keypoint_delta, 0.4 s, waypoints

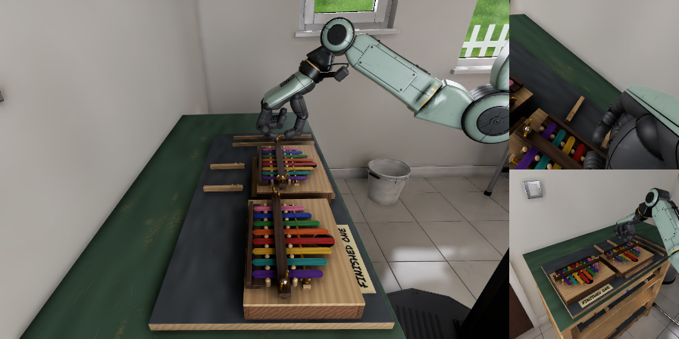R 59 286 648, 0 100 1, -100 0 0, 5, tips 22 39 129, 24 73 131, 8 52 89, -13 49 79. Camera 434, -1 50 86, 100 3 0

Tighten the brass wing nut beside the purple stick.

R498511464500499512498499484t500500501m500500500r500500500
